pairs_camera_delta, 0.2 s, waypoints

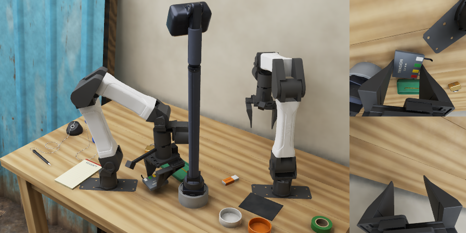R 329 34 1710, -2 91 40, -100 -6 8, 75. L -72 217 1550, 4 84 54, -50 -45 74, 65. Camera 984, 0 -87 -49

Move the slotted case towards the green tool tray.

L: position x=+15 y=-25 z=+21 rotation rx=+0.8 ry=+8.6 rz=+3.0 grip=-4
